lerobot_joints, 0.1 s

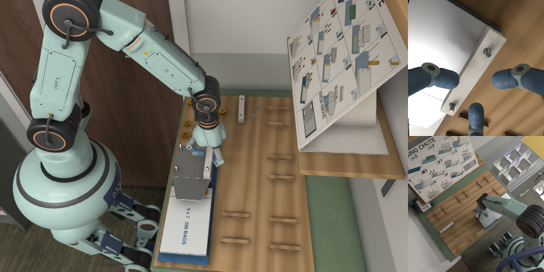R joints -6 14 121 -1 37 7, 388 47 105, 1 1 -100, 100 0 1, 39, tips 0 -28 133, 24 13 133, -24 14 132. Torso joints 271. Base. Camera 482 -573 932, -12 64 -76, 99 11 -6
{"j1.pos": -6.5, "j2.pos": 14.0, "j3.pos": 120.7, "j4.pos": -0.9, "j5.pos": 36.7, "j6.pos": 7.4, "grip.pos": 27, "thumb_x.pos": 0.0, "thumb_y.pos": -27.9, "thumb_z.pos": 132.7, "index_x.pos": 23.7, "index_y.pos": 13.5, "index_z.pos": 132.8, "middle_x.pos": -23.5, "middle_y.pos": 13.7, "middle_z.pos": 132.2, "t1.pos": 270.7, "forward.pos": 0.0, "left.pos": 0.0, "turn_left.pos": 0.0}

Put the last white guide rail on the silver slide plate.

{"j1.pos": -11.6, "j2.pos": 14.5, "j3.pos": 116.6, "j4.pos": -2.0, "j5.pos": 40.4, "j6.pos": 13.2, "grip.pos": 28, "thumb_x.pos": 0.0, "thumb_y.pos": -28.4, "thumb_z.pos": 132.7, "index_x.pos": 24.2, "index_y.pos": 13.7, "index_z.pos": 132.7, "middle_x.pos": -23.2, "middle_y.pos": 13.5, "middle_z.pos": 132.2, "t1.pos": 270.7, "forward.pos": 0.0, "left.pos": -0.1, "turn_left.pos": 0.0}
